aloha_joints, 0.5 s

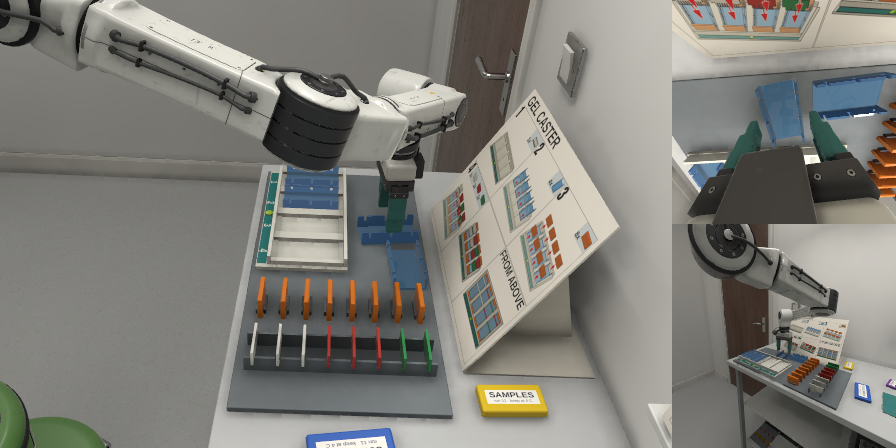R joints 23 74 -101 78 -103 76 -128, 814 180 60, 0 0 -100, 11 -99 0, 70. Torso joints 557. Base. Camera 686 -802 707, 3 82 -57, 100 0 5
[0.402, 1.298, -1.764, 1.364, -1.802, 1.334, -2.233, 0.74, 0.557, 0.000, 0.000, 0.000]

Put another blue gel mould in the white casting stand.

[0.392, 1.263, -1.789, 1.327, -1.829, 1.290, -2.253, 0.74, 0.557, 0.000, 0.000, 0.000]
